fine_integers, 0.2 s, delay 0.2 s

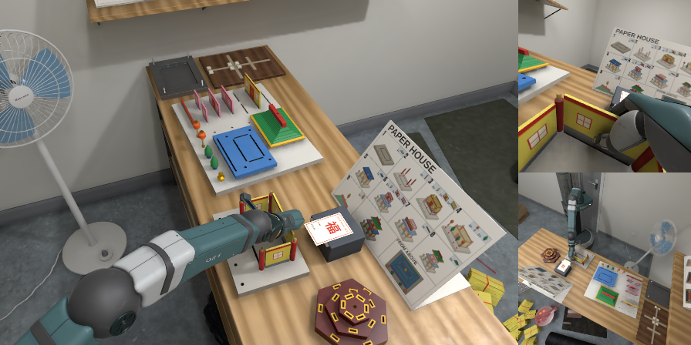R 648 -551 72, 42 10 -90, 25 -97 1, 3, tips 15 38 124, 23 55 125, 7 56 125. Base. Camera 26 -438 928, 70 -5 -72, -6 -100 1
64757,-55107,7224,-29898,-3871,-6894,274,1519,3767,12435,2348,5523,12538,660,5557,12535,0,0,0

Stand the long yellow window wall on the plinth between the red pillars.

64723,-55139,6754,-29867,-3714,-6999,0,1511,3964,12378,2325,5414,12502,649,5455,12492,-8,0,3
